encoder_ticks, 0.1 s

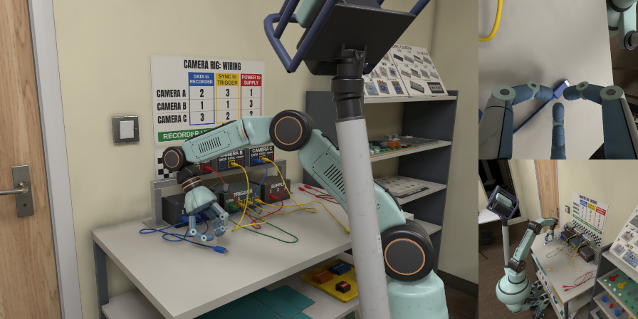R joints -29 30 71 1 101 -107, 381 234 885, -53 -17 -83, -65 71 28, 19, tips 0 -17 133, 15 8 133, -15 9 132. Torso joints 91. Base. Camera -403 773 1296, 77 -61 -20, -62 -79 0
1716,2388,2858,2059,3193,833,19,0,-17,133,15,8,133,-15,9,132,91,0,0,2048

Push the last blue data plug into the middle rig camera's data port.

1714,2390,2860,2060,3189,836,19,0,-17,133,14,8,133,-15,8,133,91,0,0,2048
